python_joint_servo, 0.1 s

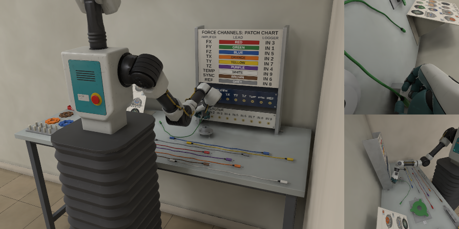R joints 37 3 65 40 -71 -99, 641 -167 55, 53 -5 -85, 10 99 0, 10, tips 17 29 107, 17 65 108, 6 44 74, -10 41 64, -21 39 58. Torso joints 439. Base. Camera -927 -733 736, 84 41 -36, 42 -91 -5
arm.servo_j([0.638, 0.058, 1.138, 0.690, -1.243, -1.725])
arm.gripper.move(0.010)
arm.move_thumb(0.017, 0.029, 0.107)
arm.move_index(0.017, 0.065, 0.108)
arm.move_middle(0.006, 0.044, 0.074)
arm.move_ring(-0.010, 0.041, 0.064)
arm.move_little(-0.021, 0.039, 0.058)
torso.move(0.439)
base.move(0.000, 0.000, 0.000)

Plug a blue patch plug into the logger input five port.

arm.servo_j([0.638, 0.058, 1.149, 0.686, -1.254, -1.716])
arm.move_thumb(0.018, 0.029, 0.106)
arm.move_index(0.018, 0.065, 0.108)
arm.move_ring(-0.010, 0.041, 0.066)
arm.move_little(-0.021, 0.039, 0.061)
